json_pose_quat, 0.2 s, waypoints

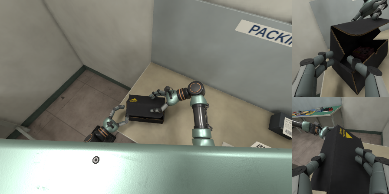R 406 -27 973, -7 85 -52, 99 -1 -15, 75, tips 0 -47 145, 12 45 146, -12 45 147. L 384 134 904, 78 -62 -4, -60 -73 -32, 32, tips 0 25 146, 12 -25 147, -12 -23 146. Base. Head 2 62. Camera 116 2 1593, 47 1 -88, 3 -100 0
{"right": {"position": [0.406, -0.027, 0.973], "rotation": [0.387, -0.646, -0.586, -0.299], "gripper": 0.075, "thumb": [0.000, -0.047, 0.145], "index": [0.012, 0.045, 0.146], "middle": [-0.012, 0.045, 0.147]}, "left": {"position": [0.384, 0.134, 0.904], "rotation": [0.117, 0.632, -0.346, 0.684], "gripper": 0.032, "thumb": [0.000, 0.025, 0.146], "index": [0.012, -0.025, 0.147], "middle": [-0.012, -0.023, 0.146]}, "base": [0.000, 0.000, 0.000], "head": [0.032, 1.084]}

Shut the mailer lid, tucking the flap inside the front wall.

{"right": {"position": [0.406, -0.026, 0.972], "middle": [-0.012, 0.046, 0.146]}, "left": {"position": [0.361, 0.148, 0.904], "rotation": [0.117, 0.631, -0.346, 0.684], "gripper": 0.034, "thumb": [0.000, 0.026, 0.146], "index": [0.012, -0.026, 0.147], "middle": [-0.012, -0.025, 0.146]}}
